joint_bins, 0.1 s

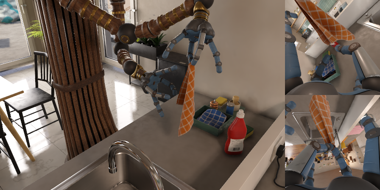R joints -35 52 23 73 -64 -108 36, 825 -146 1328, 20 -63 -75, 63 -50 59, 0, tips 0 -9 175, 115 0 177, 1 7 175, -116 0 177. L joints -50 1 9 99 -57 -40 148, 703 -103 1125, 96 -13 -23, -14 -99 1, 29, tips 0 24 179, 144 0 159, 0 -24 178, -146 0 157. Torso joints 632. Base. Camera 1223 -991 1686, -54 69 -48, 80 60 -3

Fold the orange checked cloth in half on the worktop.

128 128 128 128 128 128 128 0 128 128 128 128 128 128 128 128 128 128 128 128 128 128 128 128 128 128 128 39 128 128 128 128 128 128 128 128 128 128 128 128 128 128 128 128
